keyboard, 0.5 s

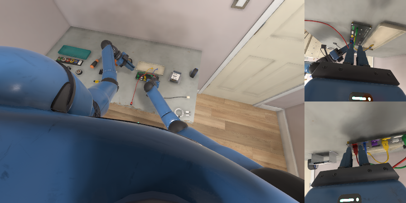R 23 762 511, 18 71 68, -97 0 26, 22. L -157 684 580, 64 75 -17, 25 0 97, 14. Camera 797, 0 92 39, 100 0 0

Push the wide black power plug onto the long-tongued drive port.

R> a8 r53 s34 q1 z32
